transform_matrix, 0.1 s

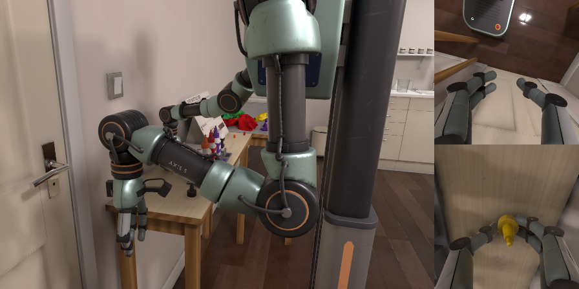R 534 -459 21, 0 -1 -100, 98 18 0, 25, tips 0 -20 145, 12 22 146, -12 21 146. L 328 253 135, 0 0 -100, -22 98 0, 34, tips 0 26 145, 12 -25 146, -12 -25 146. Base. Camera 29 759 513, 23 -93 -28, -97 -24 2
right matrix: -0.183 0.983 0.000 0.534 0.983 0.183 -0.006 -0.459 -0.006 -0.001 -1.000 0.021; gripper: 0.025; thumb: 0.000 -0.020 0.145; index: 0.012 0.022 0.146; middle: -0.012 0.021 0.146
left matrix: -0.976 -0.219 -0.005 0.328 -0.219 0.976 0.000 0.253 0.005 0.001 -1.000 0.135; gripper: 0.034; thumb: 0.000 0.026 0.145; index: 0.012 -0.025 0.146; middle: -0.012 -0.025 0.146
base: 0.000 0.000 0.000

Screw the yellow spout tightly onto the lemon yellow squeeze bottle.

right matrix: -0.286 0.958 0.000 0.532 0.958 0.286 -0.005 -0.458 -0.005 -0.001 -1.000 0.046; gripper: 0.010; thumb: 0.000 0.009 0.130; index: 0.012 -0.001 0.137; middle: -0.012 -0.002 0.137
left matrix: -0.976 -0.219 -0.004 0.328 -0.219 0.976 0.000 0.253 0.004 0.001 -1.000 0.135; middle: -0.012 -0.026 0.146
